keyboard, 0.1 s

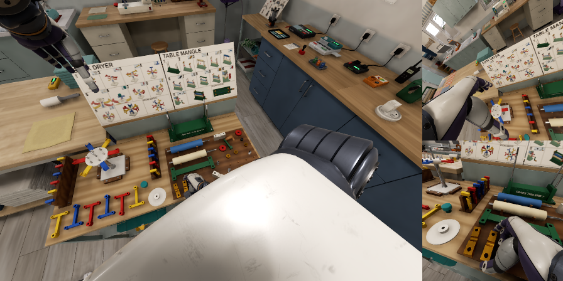R -132 759 195, -50 85 -16, -30 0 95, 48, tips 15 3 124, 15 89 125, 6 44 71, -10 40 63, -21 39 56. L -317 214 334, 0 100 0, 63 0 -78, 96, tips 15 12 123, 21 -106 124, 4 -106 125, -13 -107 122, -28 -104 102. Base. Head -39 57. Camera 782, 0 84 54, 100 0 0

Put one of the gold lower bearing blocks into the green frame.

R> a1 r15 w6 x15 middle -1 0 -2 ring 0 0 -2 little 1 1 -2
